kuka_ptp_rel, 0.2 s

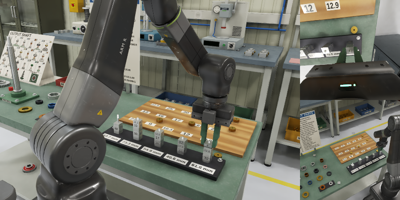R joints 19 32 102 0 46 -18, 426 -193 72, 0 0 -100, 0 -100 0, 23. Torso joints 381. Base. Camera -254 -365 468, 81 45 -37, 50 -87 2

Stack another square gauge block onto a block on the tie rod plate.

PTP_REL {A1 -0.01, A2 0.24, A3 0.04, A4 -0.03, A5 -0.22, A6 0.02}
GRIP(38.1)
